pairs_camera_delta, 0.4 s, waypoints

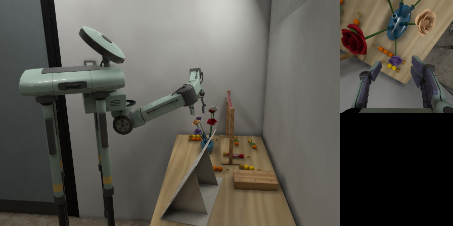R 181 -8 2053, 8 98 20, -92 15 -36, 69. Base. Camera 802, -2 -96 -29

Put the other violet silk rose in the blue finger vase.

position x=-75 y=-19 z=+5 rotation rx=-0.1 ry=+0.0 rz=+0.1 grip=+30
